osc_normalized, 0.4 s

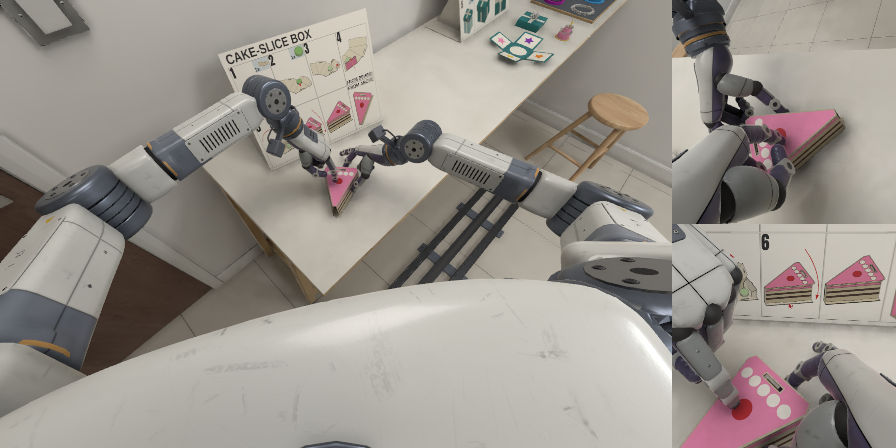R 524 -155 837, -21 55 -81, 98 13 -16, 85, tips 14 15 125, 20 76 126, 4 153 102, -10 40 66, -21 39 59. L 537 -51 876, 3 20 -98, 15 97 20, 0, tips 33 -78 95, 29 -111 121, 5 -40 64, -10 -37 59, -22 -37 55. Base. Head -14 62. Camera 112 -15 1392, 46 -11 -88, -24 -97 0

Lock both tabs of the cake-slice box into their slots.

[0.000, 0.000, 0.000, 0.000, 0.000, 0.000, -0.43, 0.026, 0.078, 0.001, 0.000, 0.000, 0.000, 0.000, 0.000, 0.000, 0.000, 0.000, 0.000, 0.000, 0.000, 0.000, 0.000, 0.000, 0.000, 0.000, 0.000, 0.000, 1.00, 0.000, 0.000, 0.000, 0.000, 0.000, 0.000, 0.000, 0.000, 0.000, 0.000, 0.000, 0.000, 0.000, 0.000, 0.000, 0.000, 0.000, 0.000, 0.000, 0.000]
